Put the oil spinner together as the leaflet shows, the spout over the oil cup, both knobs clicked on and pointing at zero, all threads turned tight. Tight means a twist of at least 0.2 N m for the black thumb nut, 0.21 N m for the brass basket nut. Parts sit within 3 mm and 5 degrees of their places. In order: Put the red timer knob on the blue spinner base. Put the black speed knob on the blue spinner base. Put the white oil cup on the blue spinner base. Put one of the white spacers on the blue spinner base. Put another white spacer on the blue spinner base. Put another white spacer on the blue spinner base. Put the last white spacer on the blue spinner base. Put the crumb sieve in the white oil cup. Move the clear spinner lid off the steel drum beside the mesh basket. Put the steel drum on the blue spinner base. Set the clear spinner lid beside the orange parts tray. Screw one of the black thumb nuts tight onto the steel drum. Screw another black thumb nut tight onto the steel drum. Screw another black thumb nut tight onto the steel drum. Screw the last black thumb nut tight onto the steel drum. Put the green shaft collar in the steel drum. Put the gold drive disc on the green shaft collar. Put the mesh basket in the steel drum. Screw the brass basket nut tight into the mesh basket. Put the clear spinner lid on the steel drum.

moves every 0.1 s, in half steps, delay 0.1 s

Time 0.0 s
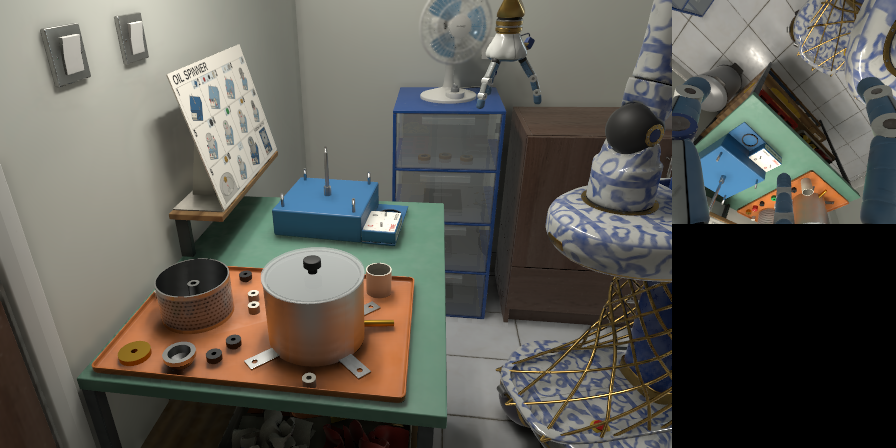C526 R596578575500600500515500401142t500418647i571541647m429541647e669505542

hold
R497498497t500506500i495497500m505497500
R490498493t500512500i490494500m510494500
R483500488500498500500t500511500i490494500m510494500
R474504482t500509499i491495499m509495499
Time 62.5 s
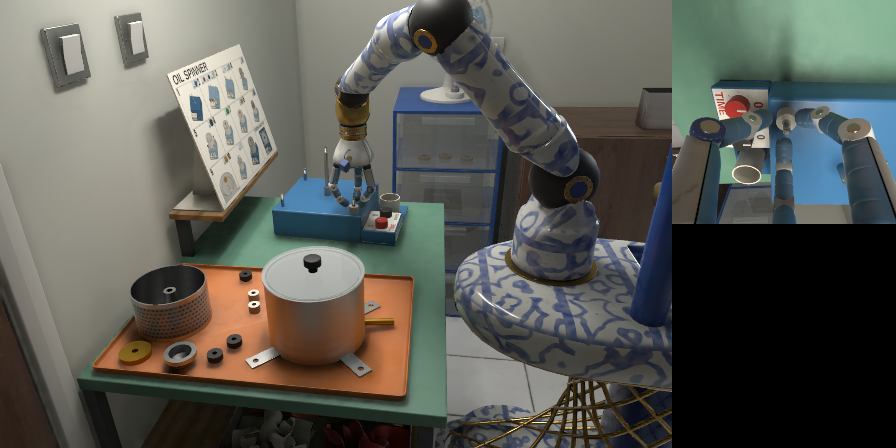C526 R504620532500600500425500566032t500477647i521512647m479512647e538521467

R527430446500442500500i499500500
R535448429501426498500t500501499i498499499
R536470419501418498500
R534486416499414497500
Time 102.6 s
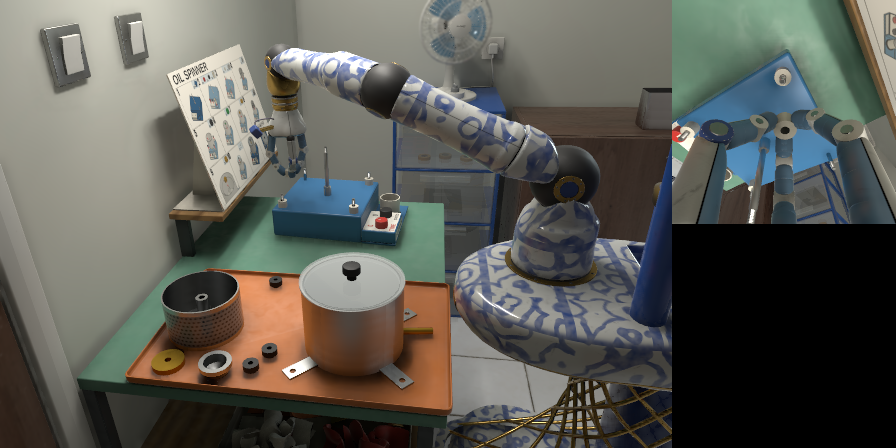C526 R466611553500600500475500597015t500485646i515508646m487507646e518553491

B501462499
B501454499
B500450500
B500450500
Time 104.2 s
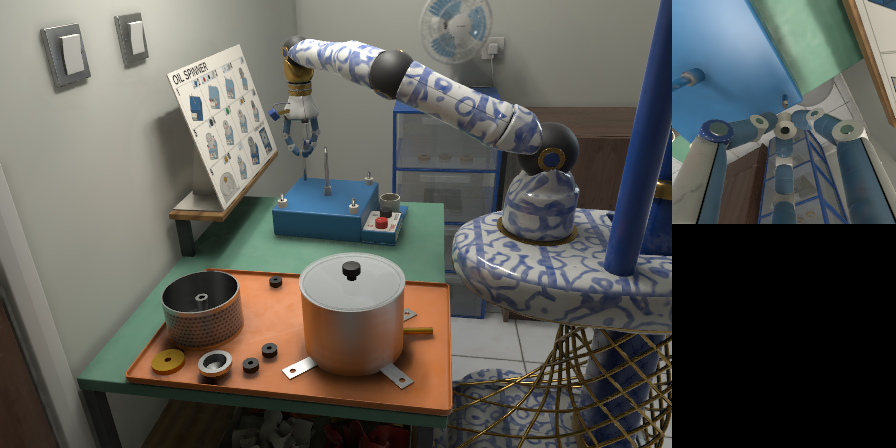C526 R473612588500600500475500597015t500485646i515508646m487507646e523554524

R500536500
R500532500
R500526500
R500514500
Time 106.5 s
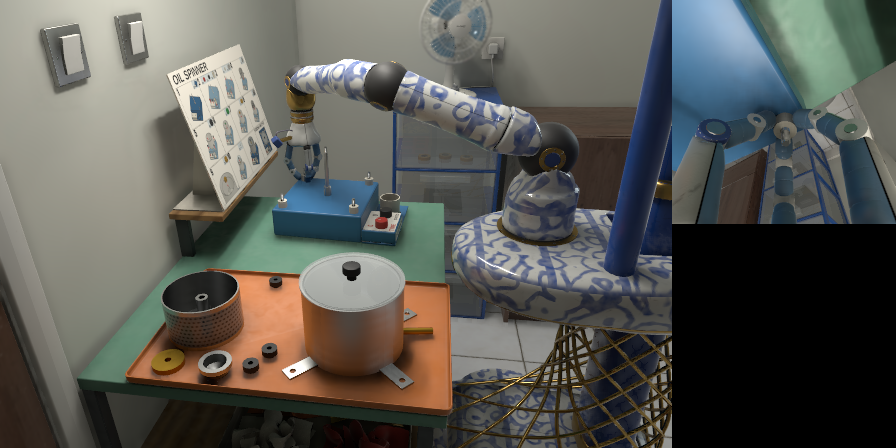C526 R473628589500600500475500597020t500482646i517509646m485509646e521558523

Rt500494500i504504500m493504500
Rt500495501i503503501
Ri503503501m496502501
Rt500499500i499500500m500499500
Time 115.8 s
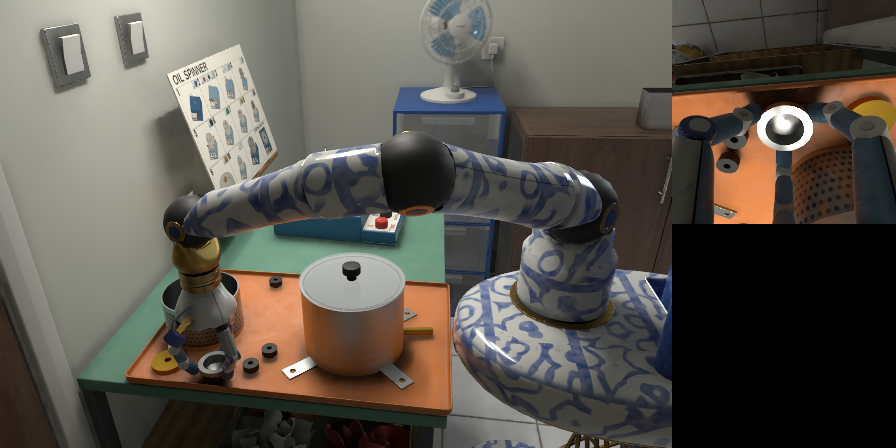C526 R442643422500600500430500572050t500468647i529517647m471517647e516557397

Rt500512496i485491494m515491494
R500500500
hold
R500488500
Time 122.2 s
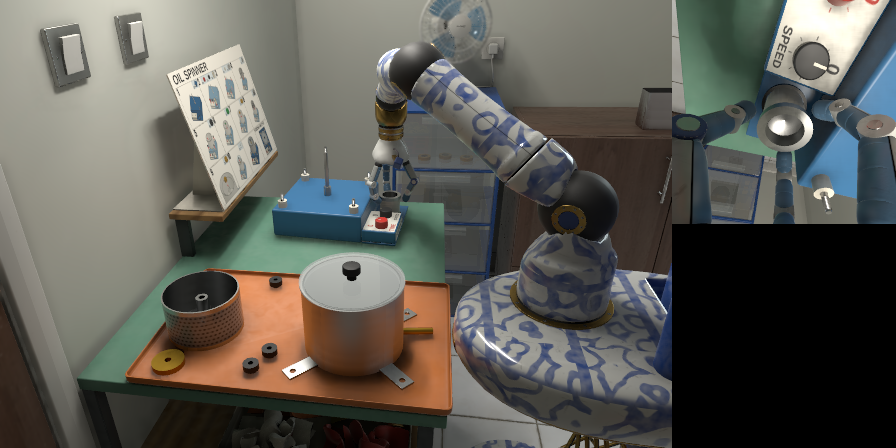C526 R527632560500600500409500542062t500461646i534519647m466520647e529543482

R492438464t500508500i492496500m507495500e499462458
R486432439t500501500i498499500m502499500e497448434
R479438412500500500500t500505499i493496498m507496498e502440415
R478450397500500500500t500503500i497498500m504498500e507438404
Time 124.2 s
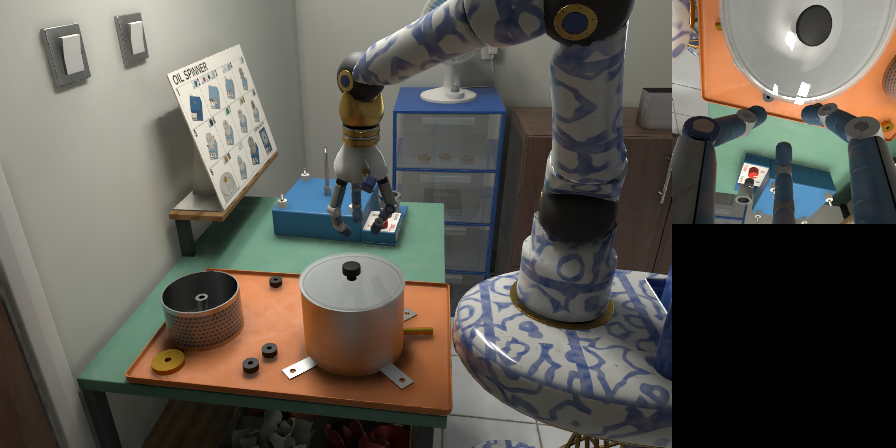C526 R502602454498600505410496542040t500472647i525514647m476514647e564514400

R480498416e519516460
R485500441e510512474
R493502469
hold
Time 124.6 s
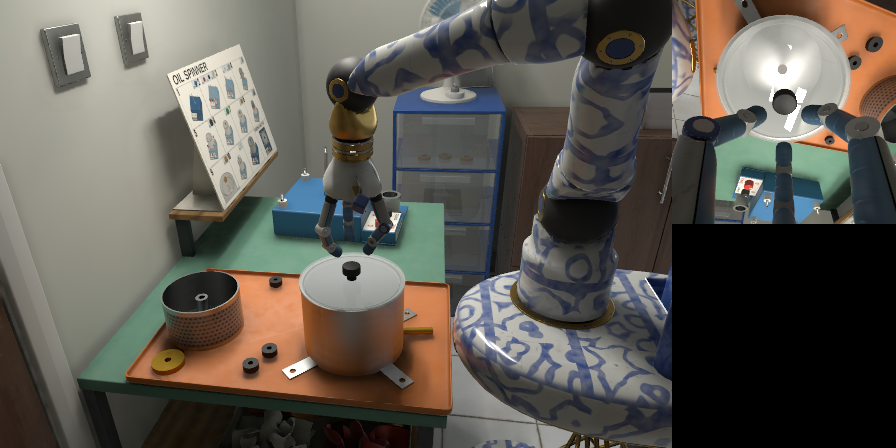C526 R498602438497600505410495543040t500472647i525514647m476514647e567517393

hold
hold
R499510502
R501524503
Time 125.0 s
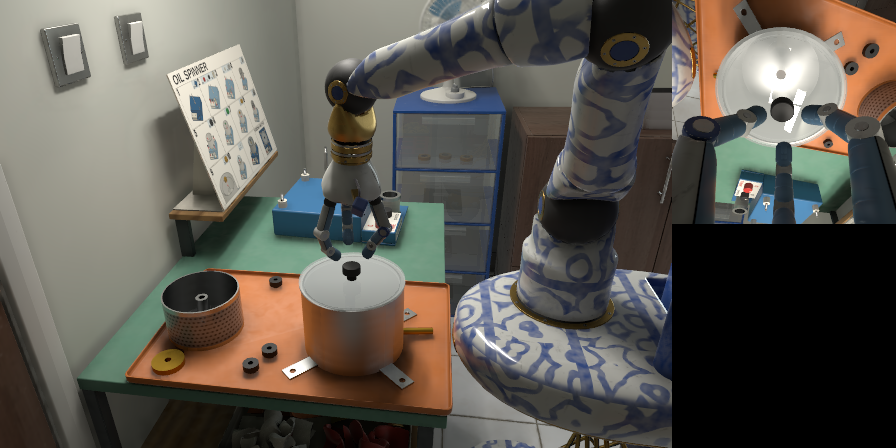C526 R498602438497600505410495542040t500472647i525514647m476514647e566517393

R501534504
R501538503t500503500i497499500m503499500
R501534503t500506500i495498500m505498500
R500524500m504497500
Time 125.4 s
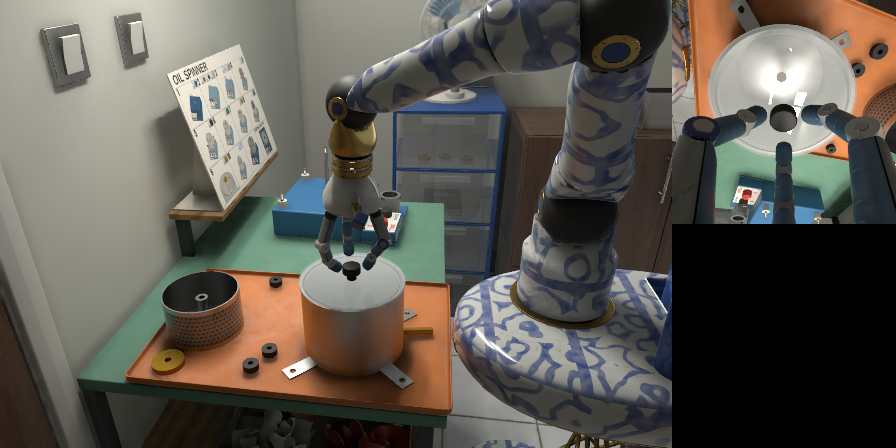C526 R499610438497600504410496542037t500474647i523513647m477514647e563517394

R500512500t500506500i495497500m504497500
Rt500505500i496497500m504497500
Rt500501500i495497500m505498500
Ri499500500m502499500
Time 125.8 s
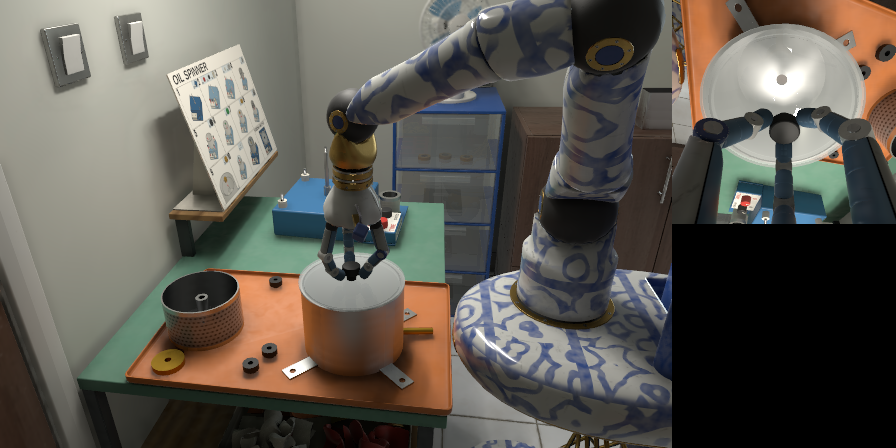C526 R499612438497600505410495542026t500479647i519511647m481511647e563518394

Rt500508497i492495496m508496496
Rt500515494i484491492m515491492
Rt500519491i479488487m520488488
hold
R499496502t500517492
R497482501
R489464503
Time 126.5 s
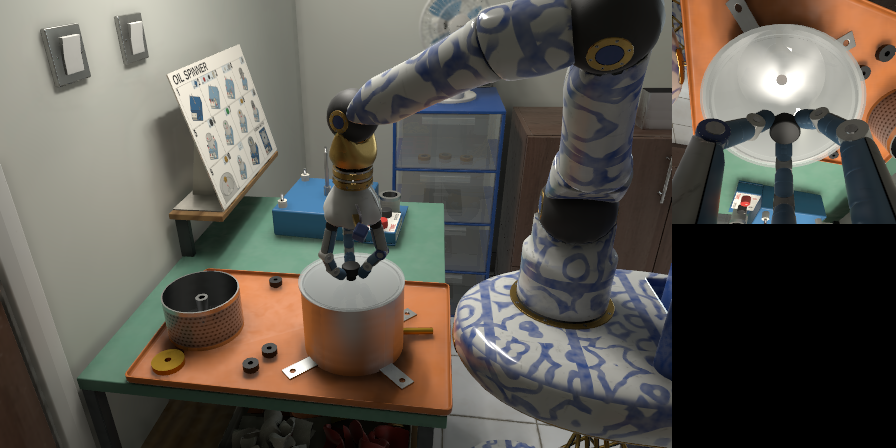C526 R499611438497600504410495542023t500481647i517510646m483510646e563517394

R469452507
R442452511
R414466515e430520510
R393484519e405536510
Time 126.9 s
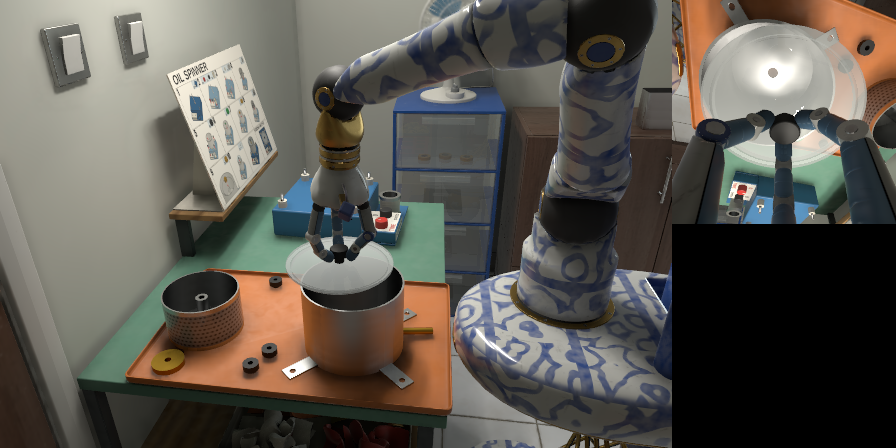C526 R490602440497600505410495542023t500481647i517511646m482510646e556519396

R382502522e394546517
R382514524t500516492i481487488m520489488e394554524
R383524524501500503500e399560529
R384530522e405564535
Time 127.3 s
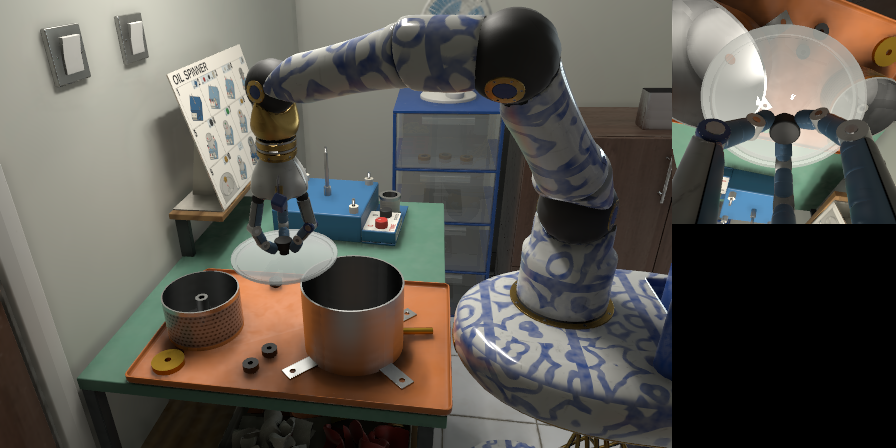C526 R465603445498600505410496543023t500481647i517510646m483510646e533531400

R384532522e410570545
R387534521e416574553
R400534519e432570556
R420530515e448560553
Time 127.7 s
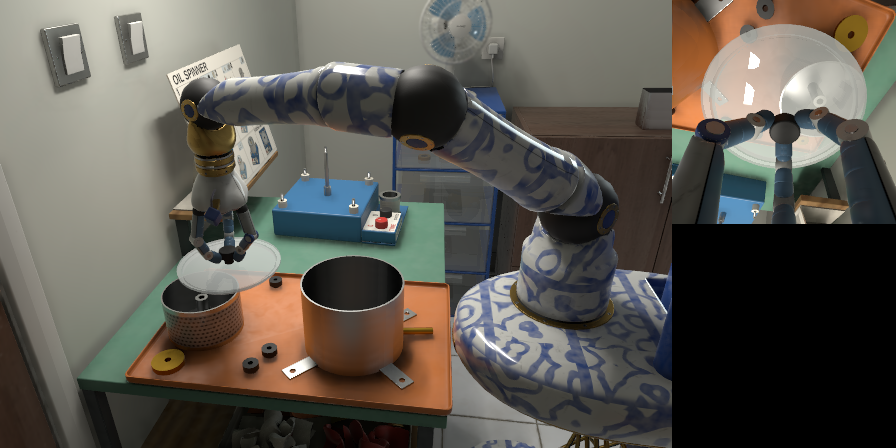C526 R442609450498600506410496543023t500481647i517510646m483510646e514546412

R449528509
R474526504
R489514501
R496504501
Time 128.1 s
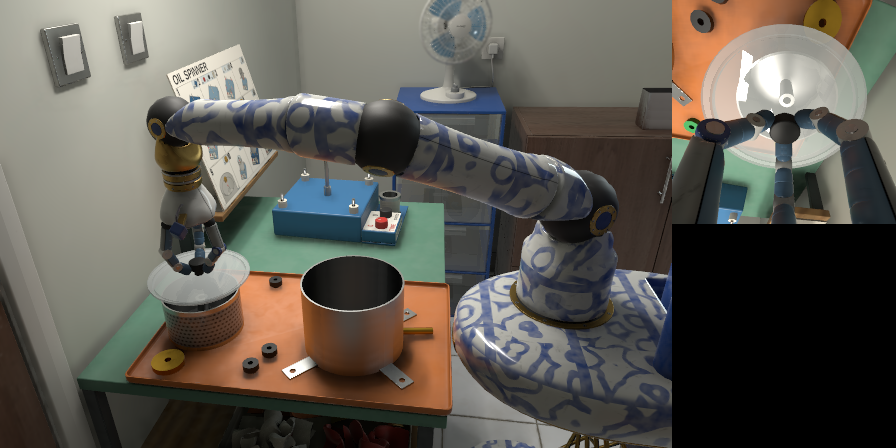C526 R432615452498600506410495543023t500481647i517510646m483510646e509553417

hold
R500498500501498503500
hold
R502498501500500500500
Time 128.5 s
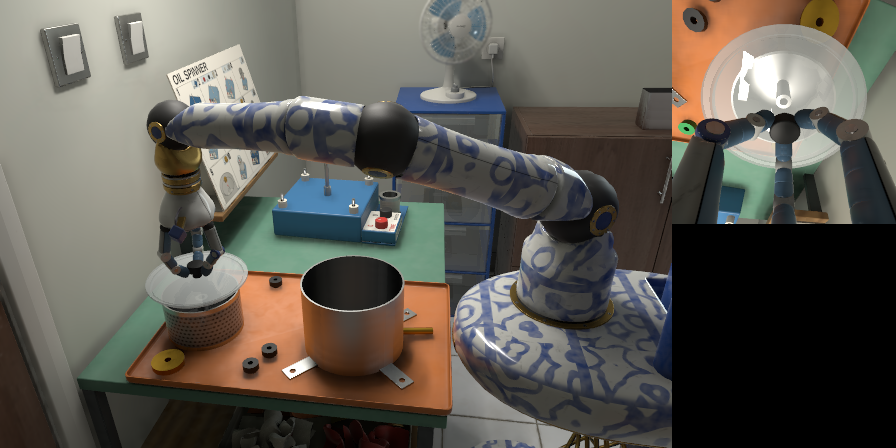C526 R432615452496600506409494542023t500481647i517510646m483510646e510553417

hold
R500500500
R501502498
R500516500
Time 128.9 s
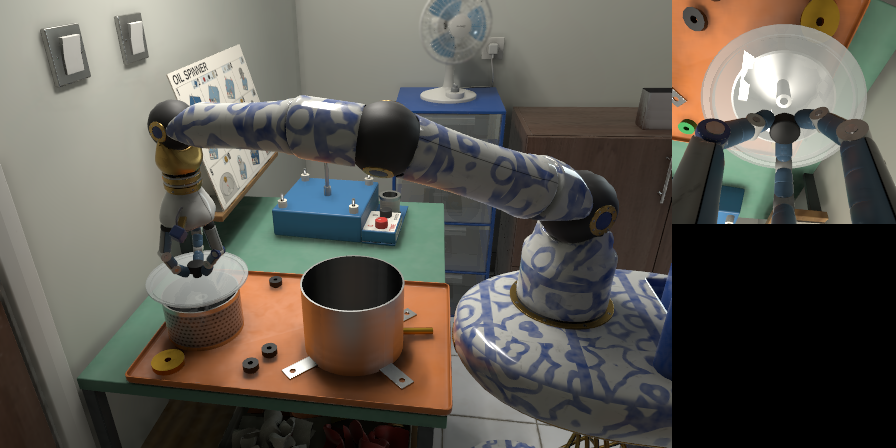C526 R432615452496600506409494542023t500481647i517510646m483510646e509553417

R500530500
R500536500
R502530501
R502518501
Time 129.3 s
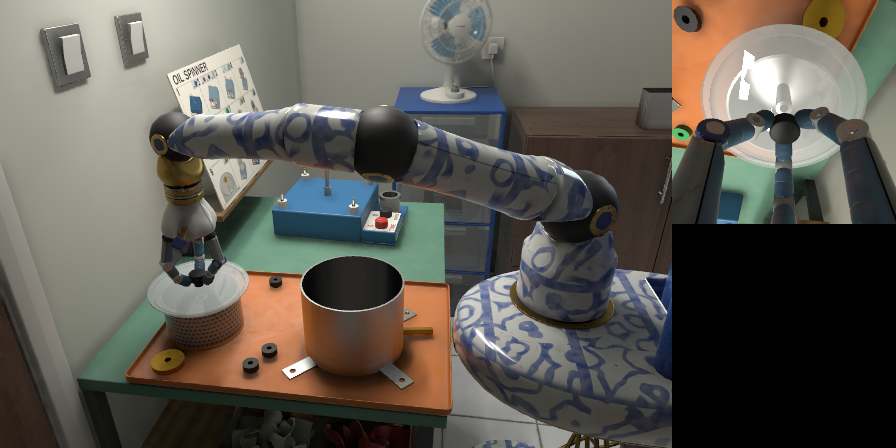C526 R432622452497600506409494542023t500481647i517510646m483510646e509555416

hold
Ri481486488
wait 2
R500502500
Rt500512495i485489492m515491492
Rt500504499i495496498m505497498
Rt500499500i501500500m500501500
R500502500i501501500m499501500
Rt500498500i501501500m499501500
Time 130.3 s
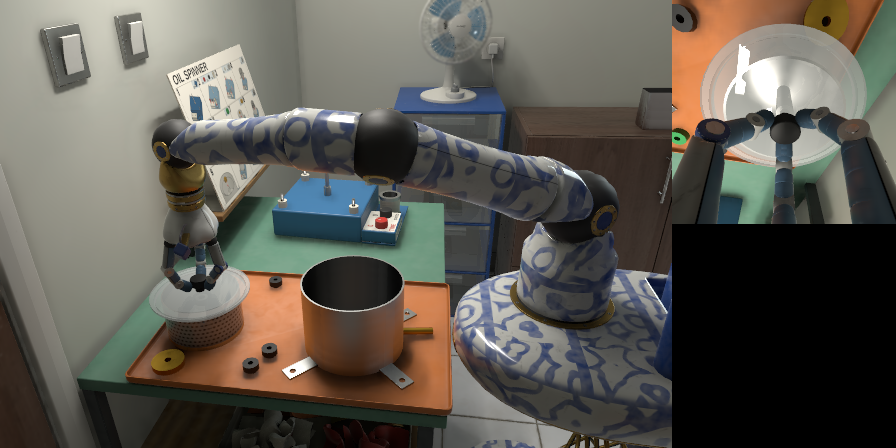C526 R432623452496600506409494542027t500480647i519512647m481511647e509555416

Rt500498500i502501500m498501500
Rt500495500i504502500m496502500
hold
Ri502501500
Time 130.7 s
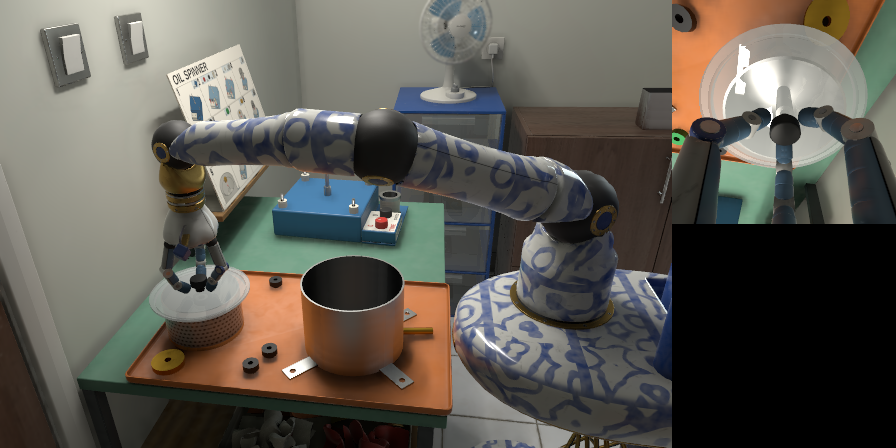C526 R432623452496600506409494542034t500475647i522513647m478513647e509555416

hold
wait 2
R503476497
R509452492500498500500
R526434477500494500500
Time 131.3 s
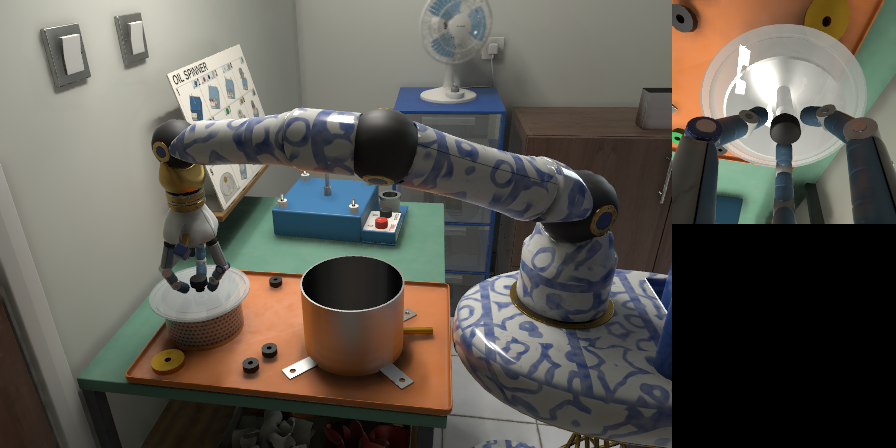C526 R432620451496600506409494542036t500474647i523514647m477513647e510552416

R547430458499488497500e543448457
R570442438499482497500
R585462424499478496500
R593478416499478496500
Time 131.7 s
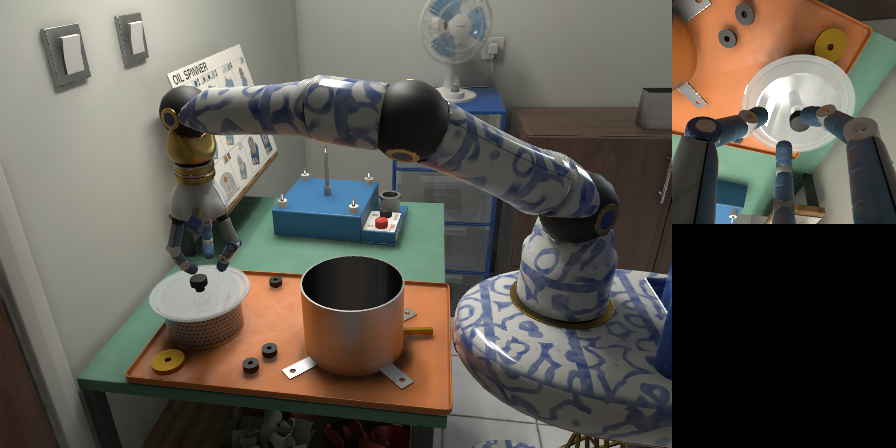C526 R443608441496600505406495533036t500474647i523514647m477513647e523539404

R596486415497478495500e591444443
R596490413497476495500e593452451
R596490415499476496500e596454461
R596492415499476496500e596456474
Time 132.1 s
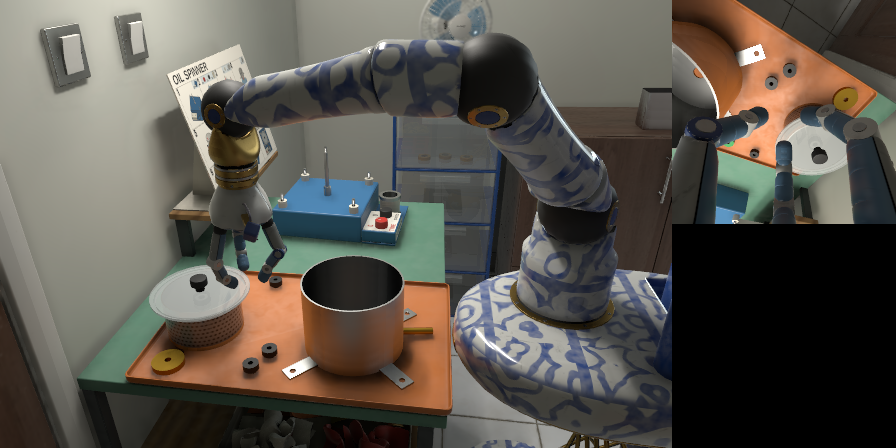C526 R463605423497600503401496516036t500474647i523514647m477513647e543527393

R596494415497476495500e595458484
R593496418497476495500e588464492
R585498424497478495500e580470498
R567502441499484496500
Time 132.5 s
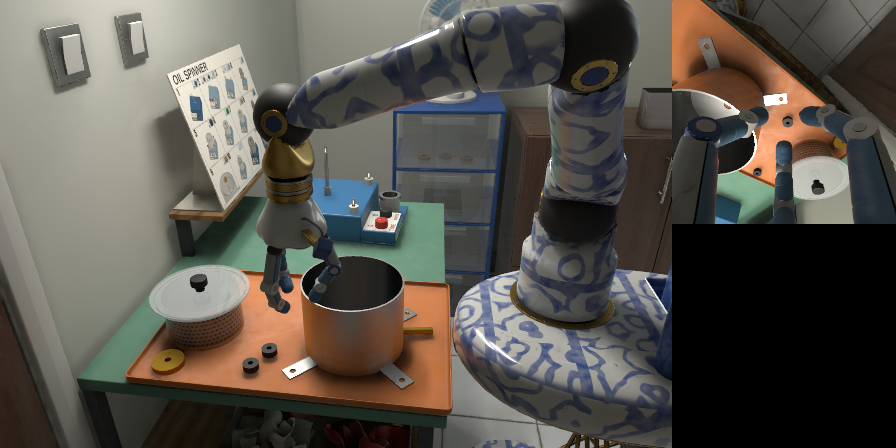C526 R483604405498600501400498499036t500474647i523514647m477513647e563519391

R546506460499490496500
R523506480499494497500
R507502492
R501500498
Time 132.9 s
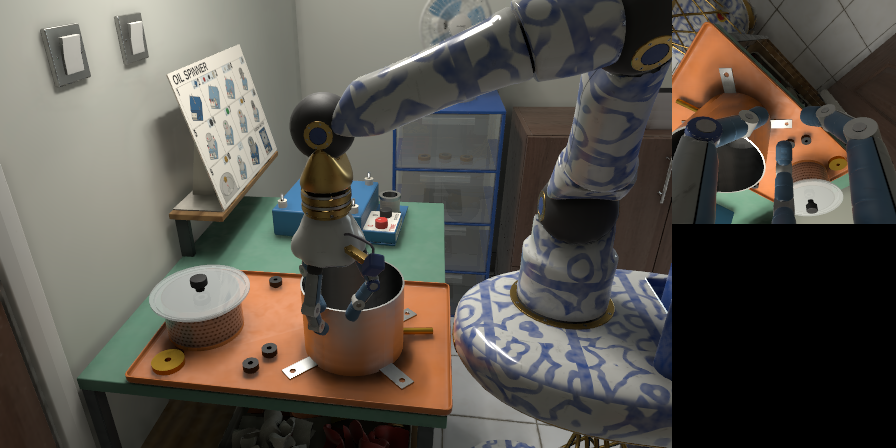C526 R491605398500600500400500492036t500474647i523514647m477513647e568518391

hold
hold
B500493500
B500480500
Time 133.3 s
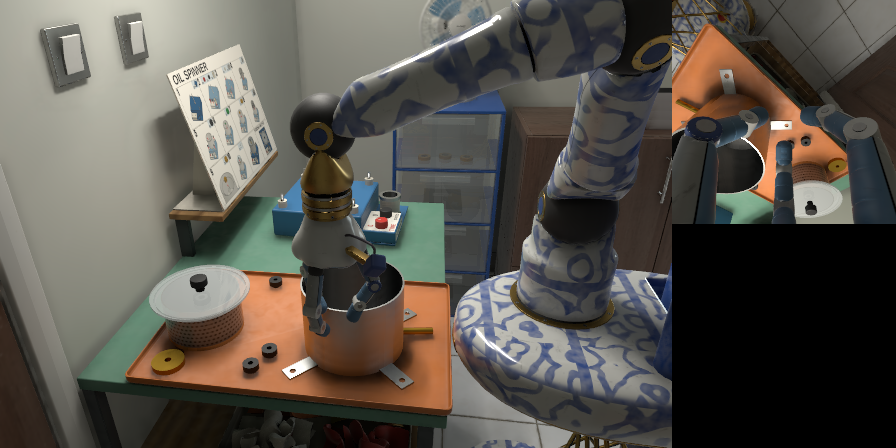C526 R491605398500600500400500492036t500474647i523514647m477513647e568518392

B500466501
B500456501
B500449501
B501445502
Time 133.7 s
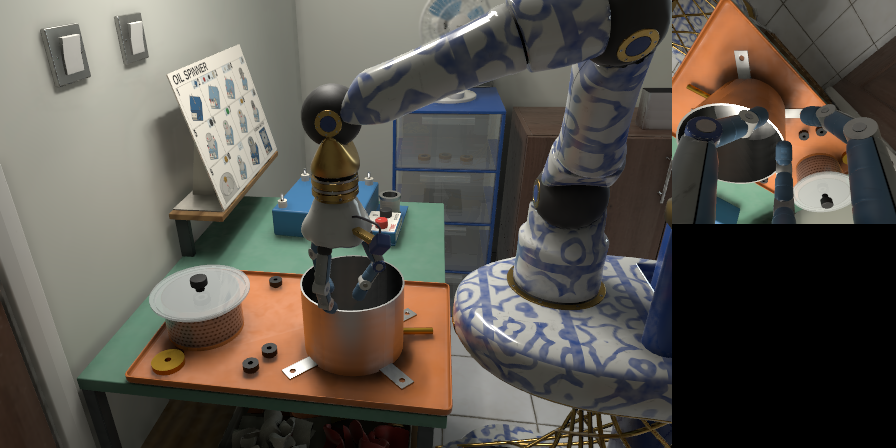C526 R494605415500600500400500492036t500474647i523514647m477513647e572518409

B501446502
B500451501
B500461501
B500473501
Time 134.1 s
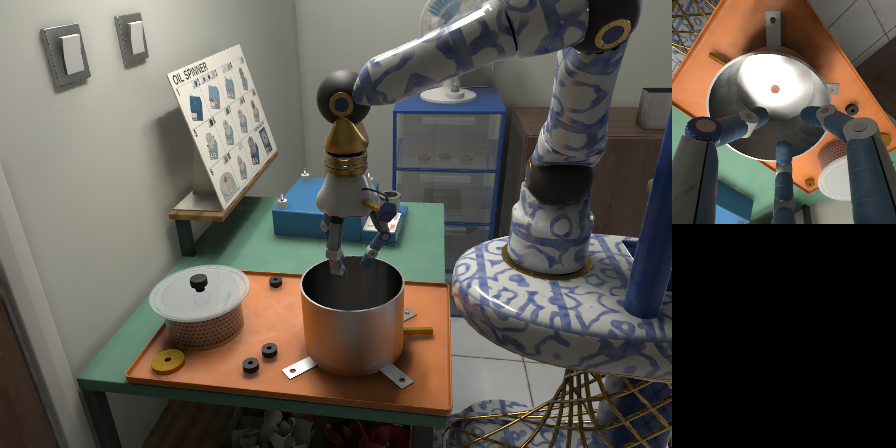C526 R498605435500600500400500491036t500474647i523514647m477513647e575518429

B500487500
hold
hold
hold
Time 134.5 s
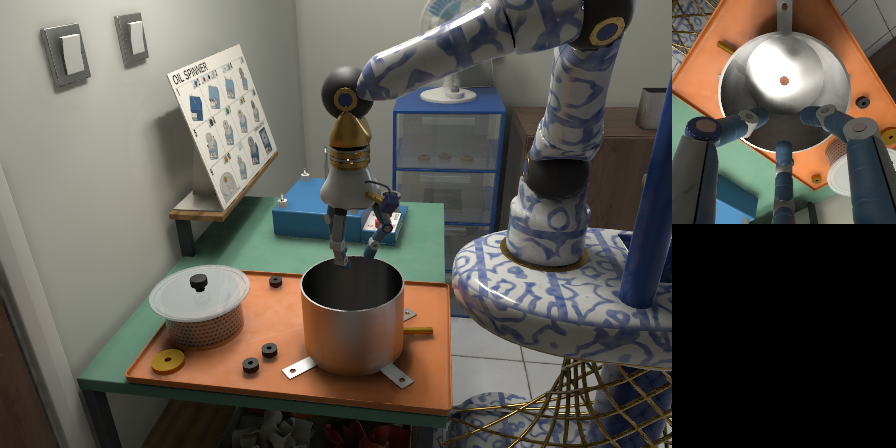C526 R499605438500600500400500491036t500474647i523514647m477513647e576518432

hold
hold
Rt500499500
Rt500489503i509505503m491505503
Rt500461503i533519503m467519503
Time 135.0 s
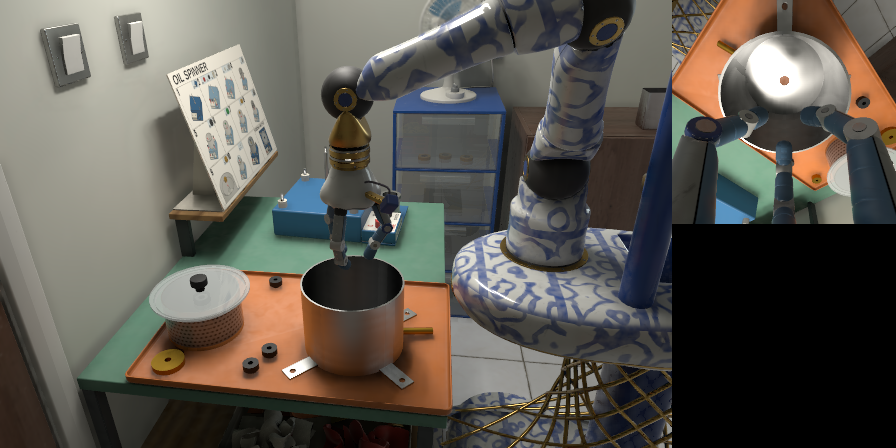C526 R499605438500600500400500491041t500471648i524514648m475514647e576518432

Rt500437493i556532493m443533493
Rt500436481i560534480m439535480
Rt500455478i543525478m457525478
Rt500477484
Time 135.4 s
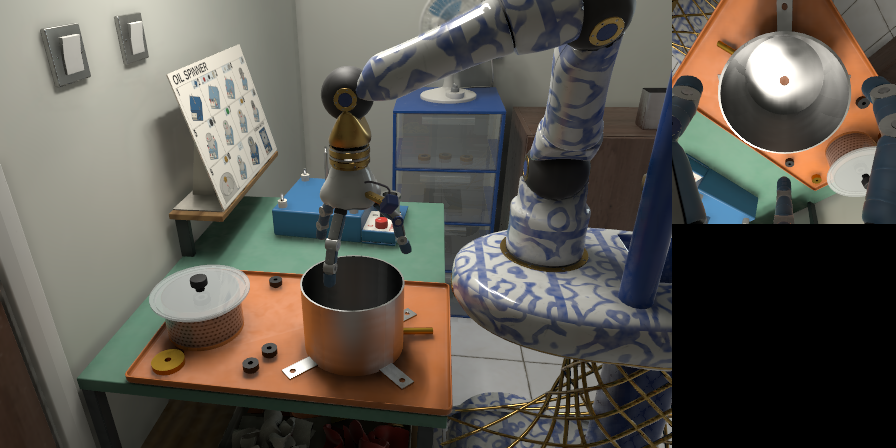C526 R499605438500600500400500491142t500400635i587550636m412551636e576518432

Rt500491493
Rt500493493
Rt500499498
Ri501500499
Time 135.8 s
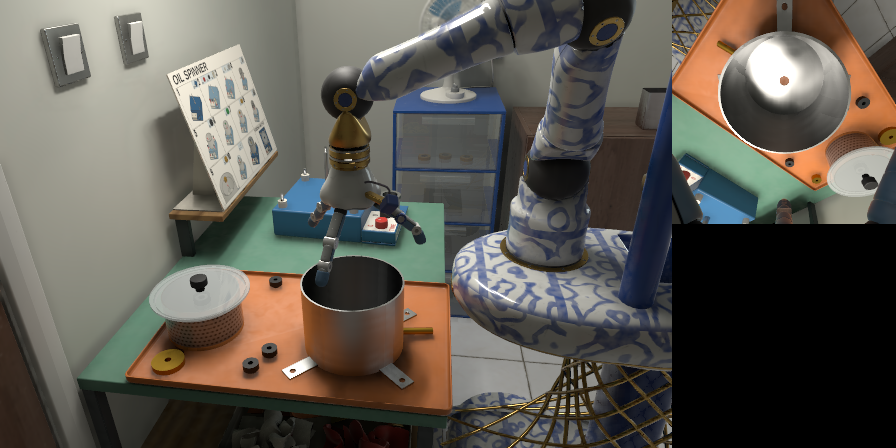C526 R499605438500600500400500491142t500391627i595555629m405555629e576518432

R500506500t500505504i496497503m505497503
R499520502t500505504
R499534502i495497503
R499542502i497498503m502499502
R499548502t500507505i489494508m510494507
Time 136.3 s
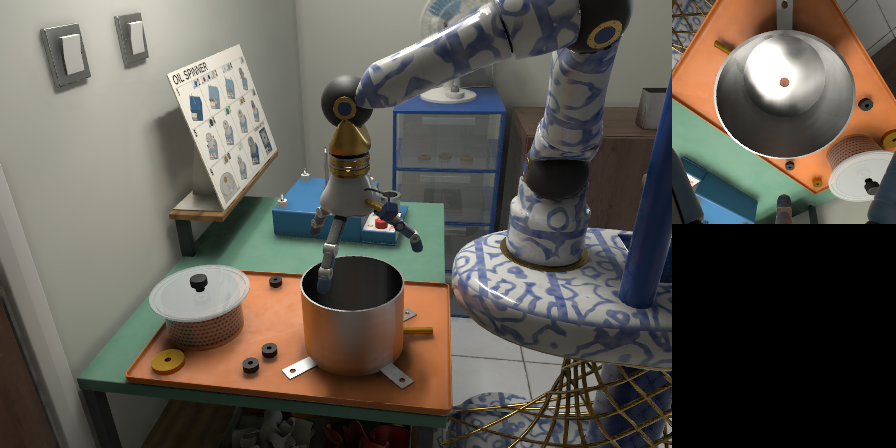C526 R498610438500600500400500491142t500396631i590552633m410552632e574519431

R498550499t500503502i497498503m503498503
R499542502t500506504i491495505m508495505
R502532501t500498499i505503496m496502497e492512487
R500520500
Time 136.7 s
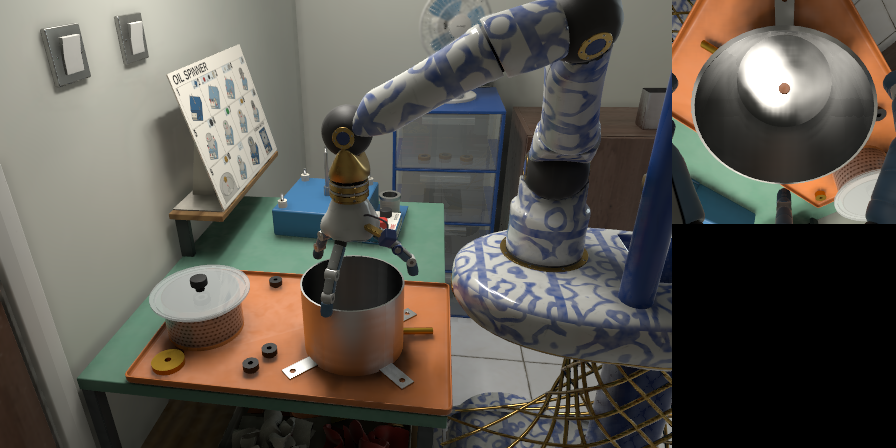C526 R498620438500600500400500491142t500401635i583548638m416548638e571522428

R500508500m495503496
hold
hold
Rt500506505i497498502m504498503
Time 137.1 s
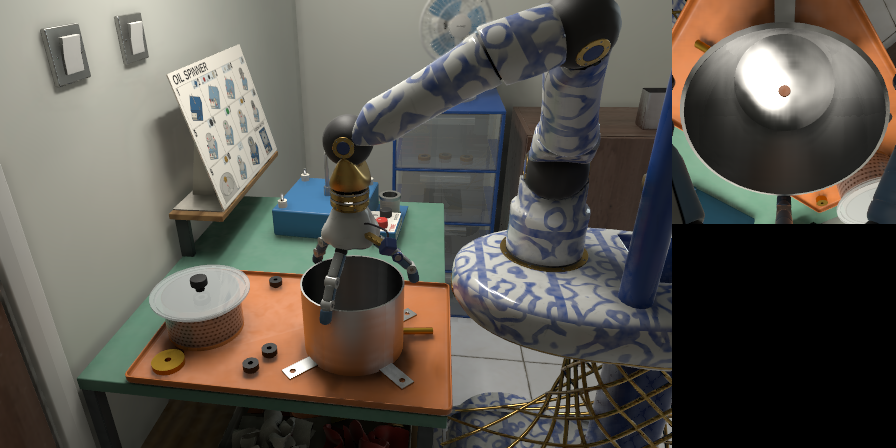C526 R498621438500600500400500491142t500398633i589551634m412551634e570522428

R500500500t500506505
Rt500506504i497498502m504498503
Rt500506504i497498502m504498503
Ri495497504m505497505
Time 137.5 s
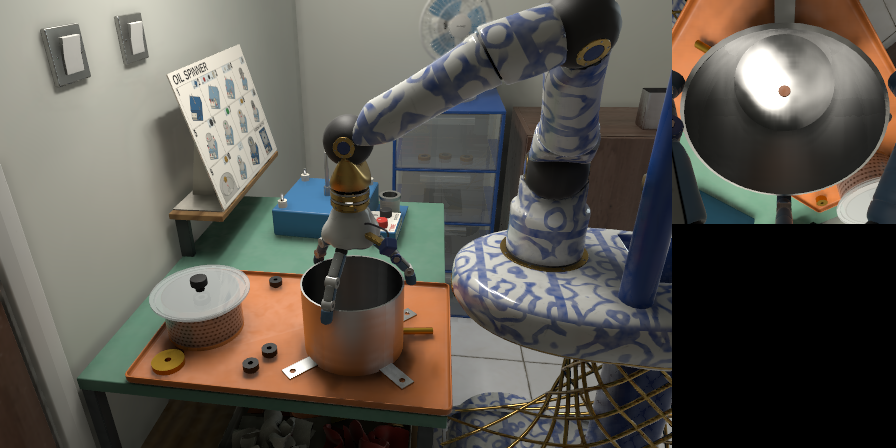C526 R498622438500600500400500491142t500404638i586550635m415549637e570522428

Ri495497504m505497504
Rt500498499i496498504m506497504
Rt500506503i492496504m511494505
Rt500521508i474485511m528483511
Rt500536510i455474511m546473510
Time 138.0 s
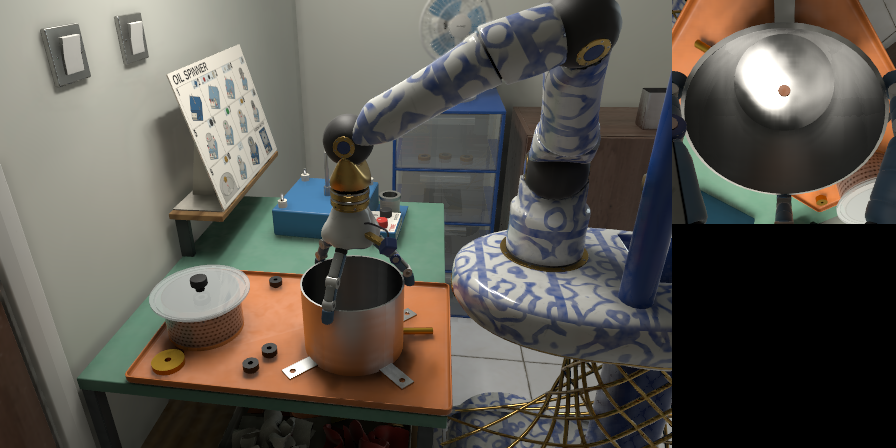C526 R498621438500600500400500491142t500409641i581547639m421545641e570522428

Rt500539510i451471510m551470509
Rt500538509
Rt500537509
Rm550472508
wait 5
Ri452470510
hold
hold
hold
hold
R499482502
R499460510t500538509i453469510m549473508
